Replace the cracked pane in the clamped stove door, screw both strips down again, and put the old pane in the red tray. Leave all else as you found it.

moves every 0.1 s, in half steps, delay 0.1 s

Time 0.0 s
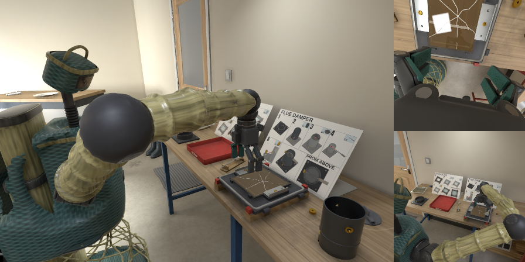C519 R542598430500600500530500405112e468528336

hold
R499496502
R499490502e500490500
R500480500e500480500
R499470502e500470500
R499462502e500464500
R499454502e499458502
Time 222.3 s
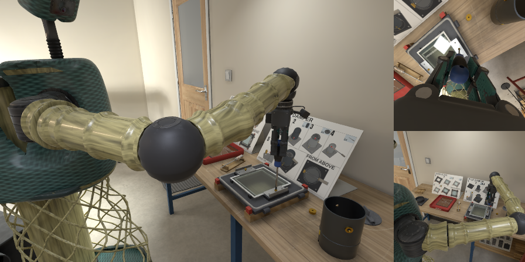C519 R571583425500600500449500414031e490540338

R499506502500608500500
R499506502500608500500
R499506502500606500500
R500506503499606502500
R500506503499600502500
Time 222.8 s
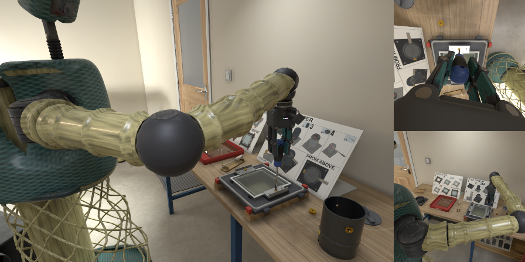C519 R570583425500600500400500495031e490537338

R499506502500562500500
R500506500500524500500
hold
hold
R499496502500500500500
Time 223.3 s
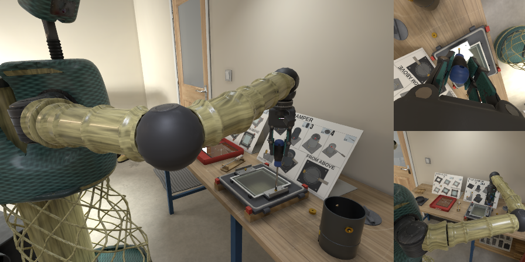C519 R571583425500600500405500532031e490534338

R499488502500492500500
R500488500500456500500e500500500
R500494500500418500500e500502500
R500500500500400500500e500502500
R500498500500396500500e500502500
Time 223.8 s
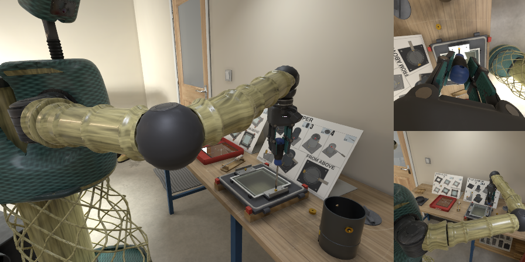C519 R571581425500600500400500491031e490533338

R499498502500396500500
R499498502500396500500e500504500
R499498502500396500500
R500500500500396500500e502508501
R500498500500396500500
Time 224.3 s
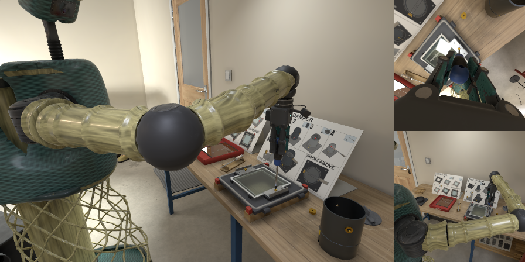C519 R571581425500600500452500412031e490534338

R500500500500396500500e500502500
R500498503501396498500e502506501
R500500503501396498500
R500500500500396500500e500502500
R500498500500396500500
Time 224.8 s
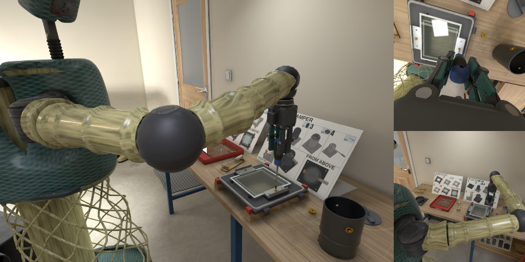C519 R571581425500600500546500411031e490535338

R499498502498396499500e500504500
R499498502500396497500
R499500502500396500500e500504500
R500498503500396500500e500508500
R500500503500394500500
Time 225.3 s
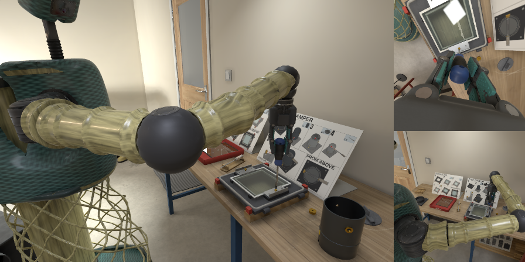C519 R571581425500600500599500489031e490535338

R499498502500394500500e500500500
R499498502500396500500
R499498502500396500500e500504500
R499498502501396498500
R499500502500404500500e500504500
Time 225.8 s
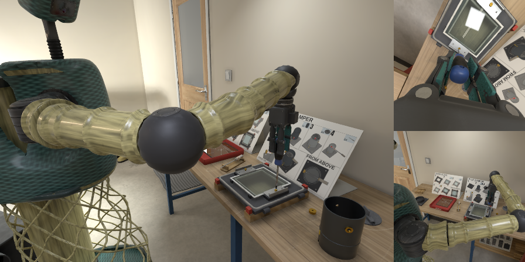C519 R571581425500600500564500577031e490536338

R499504502500440500500
R499510502500478500500
R500512500
R500508500500506500500
R500506500500544500500e502508501
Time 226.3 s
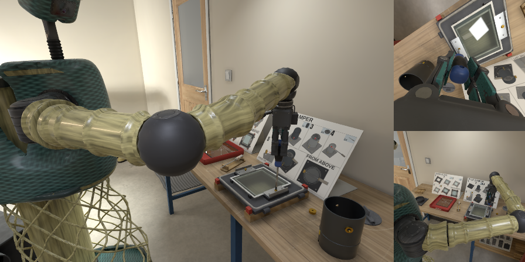C519 R571583425500600500533500595031e490536338

R500508500500584500500
R500508500500602500500e502504501
R500508500500606500500e502506501
R500508500499606502500e500504500
R500508500500606500500
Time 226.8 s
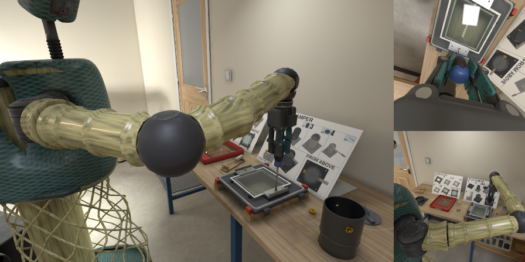C519 R571583425500600500590500543031e490537338

R500508500500606500500e500498500
R500508500499606502500e498502499
R500508500499606502500e500506500
R500508500500606500500e502502501
R500508500500606500500e502504501
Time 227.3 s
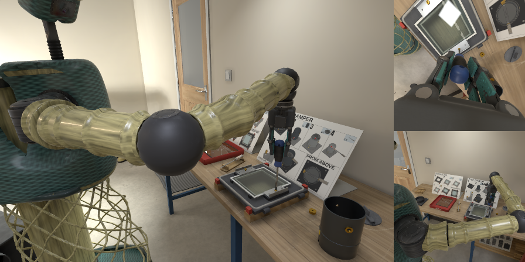C519 R571583425500600500586500449031e490536338

R500508500500606500500e502504501
R499508502500606500500e500498500
R499508502500608500500e500498500
R499508502500608500500e500500500
R500508500502606501500e500504497
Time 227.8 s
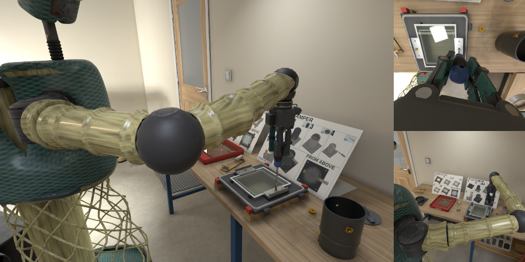C519 R571583425500600500505500400031e490536338

R500508500502606501500e498504499
R500508500500606500500e500500500
R499508502500606500500e500502500
R499508502500606500500e500500500
R499508502500606500500e502506501
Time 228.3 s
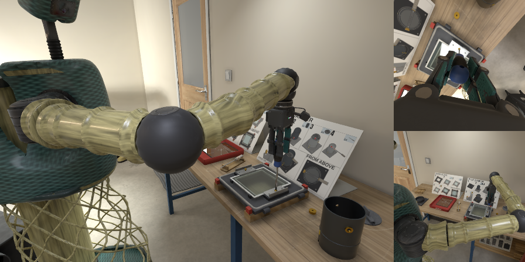C519 R571583425500600500420500440031e490535338

R499508502500606500500e502502501
R500508500502606501500e502496501
R500508500502598501500e502502501
R500508500500562500500e502506501
Re502506501
